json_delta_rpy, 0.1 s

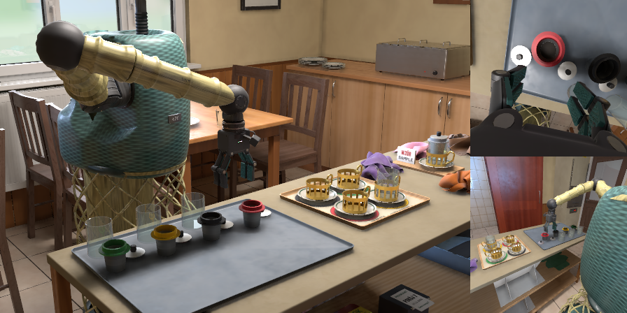R 594 -137 133, 1 0 -100, -17 -99 0, 86. Base. Camera 1636 -1311 669, -63 72 -29, 75 66 -1

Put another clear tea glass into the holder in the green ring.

{"arm": {"position": {"x": -13.5, "y": -22.3, "z": -1.9}}}
